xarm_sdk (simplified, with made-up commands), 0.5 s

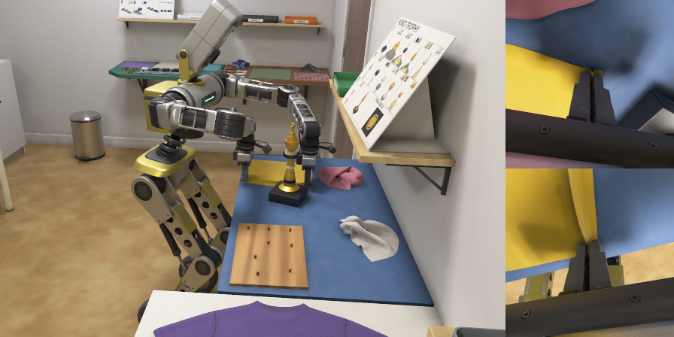R 279 -41 14, -1 0 -100, 24 -97 0, 3. L 505 16 14, 0 0 -100, 24 -97 0, 3. Base. Camera 855 -1500 751, -32 86 -41, 93 36 2
right.set_servo_cartesian([278.7, -41.3, 14.4, -179.8, 0.3, 14.0])
right.set_gripper_position(21)
left.set_servo_cartesian([504.9, 16.2, 14.2, 179.8, -0.2, 14.1])
left.set_gripper_position(20)
base.move(0.0, 0.0, 0.0)

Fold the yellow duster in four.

right.set_servo_cartesian([274.6, -24.4, 47.8, -179.9, 0.3, 14.1])
right.set_gripper_position(36)
left.set_servo_cartesian([500.4, 33.4, 48.0, 179.8, -0.2, 14.1])
left.set_gripper_position(25)
